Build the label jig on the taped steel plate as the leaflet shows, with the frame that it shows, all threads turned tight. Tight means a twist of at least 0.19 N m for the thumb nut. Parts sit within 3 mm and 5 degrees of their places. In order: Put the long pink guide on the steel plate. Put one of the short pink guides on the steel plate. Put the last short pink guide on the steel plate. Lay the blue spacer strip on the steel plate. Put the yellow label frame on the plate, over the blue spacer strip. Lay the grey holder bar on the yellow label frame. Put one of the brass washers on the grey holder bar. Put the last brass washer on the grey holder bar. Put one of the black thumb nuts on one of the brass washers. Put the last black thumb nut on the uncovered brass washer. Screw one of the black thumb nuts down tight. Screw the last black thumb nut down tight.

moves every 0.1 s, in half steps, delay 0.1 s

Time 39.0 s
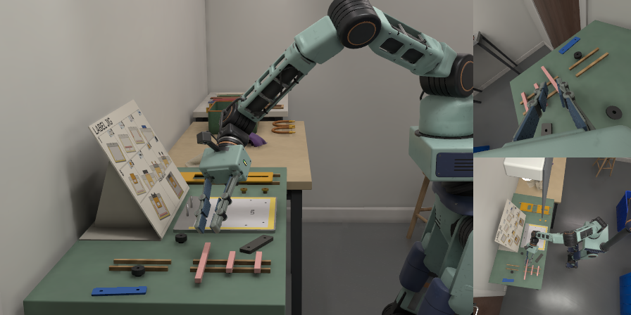C514 R482608567480562424408515536029e559508594

R498502499506458519500
R498502499505468515500e485528505
R498502499503482510500
R501500498499492504500
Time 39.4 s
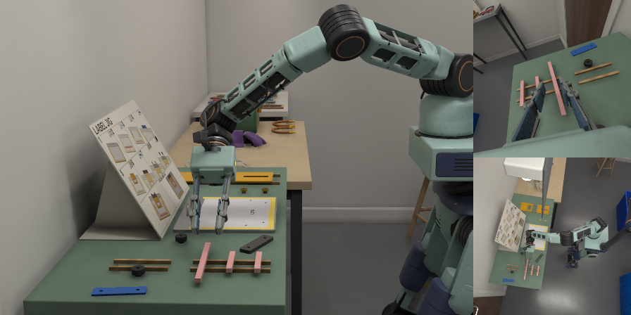C514 R482609567494563423400501509036e554515597

hold
R500500500500500500500
hold
R499502498
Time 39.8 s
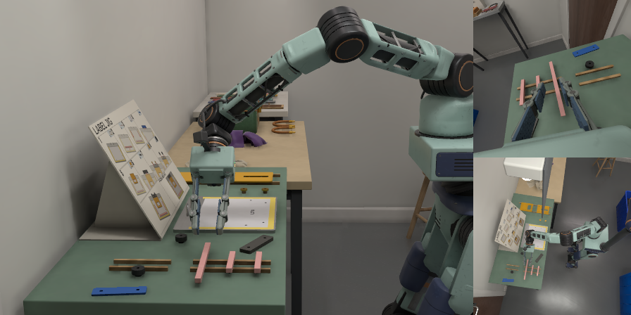C514 R482609567495563422400500507036e554516597

R497510497
R495518491
R493528483500498500500
R492536480
